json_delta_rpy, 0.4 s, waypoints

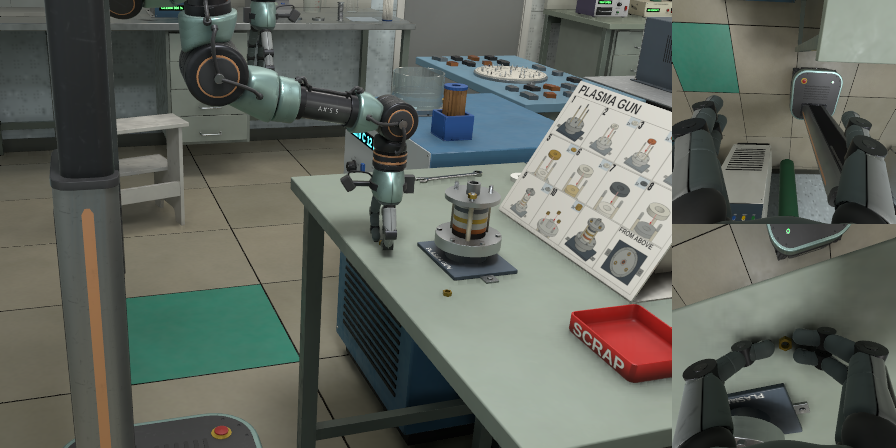R 391 -204 0, 0 0 -100, 21 98 0, 18, tips 0 -18 129, 12 17 130, -12 17 130. L 276 291 224, 0 0 -100, 0 -100 0, 126, tips 0 75 145, 12 -74 147, -12 -74 147. Base. Camera -104 -1403 554, 30 88 -37, 95 -30 4

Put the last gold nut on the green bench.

{"right": {"position": {"x": 0.3, "y": 0.2, "z": 21.0}, "thumb": {"thumb_x": 0.0, "thumb_y": 0.7, "thumb_z": -0.1}, "index": {"index_x": 0.0, "index_y": 0.0, "index_z": -0.2}, "middle": {"middle_x": 0.0, "middle_y": 0.3, "middle_z": 0.0}}, "left": {"position": {"x": -0.2, "y": 0.3, "z": 0.0}}, "base": {"forward": 0.1, "left": 0.0, "turn_left": 0.0}}
